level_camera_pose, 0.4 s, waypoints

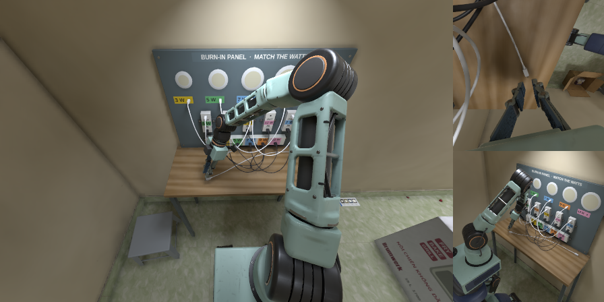R -96 614 441, -34 93 -17, 44 0 -90, 21. Base. Camera 684, 0 72 69, 100 0 0
R476654360466593483544500410021 B500500500

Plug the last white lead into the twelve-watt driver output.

R477655360466593484542500409020
